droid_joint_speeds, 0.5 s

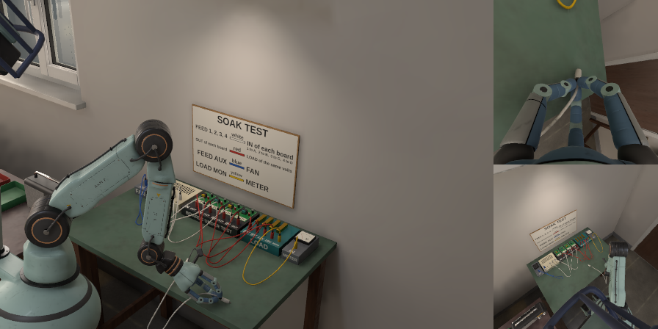R joints 43 41 143 11 -60 70, 261 -370 28, 39 -68 -62, -60 -70 39, 2, tips 0 -7 146, 10 6 147, -7 5 146. Torso joints 262. Base. Camera -738 -1161 1131, 74 51 -45, 58 -81 3

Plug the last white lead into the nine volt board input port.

[0.03, -0.43, -0.02, 0.00, 0.62, -0.21, 1.00, 0.000, 0.000, 0.000, -0.024, -0.010, -0.014, 0.000, 0.000, 0.000, 0.000, 0.000, 0.000, 0.000]
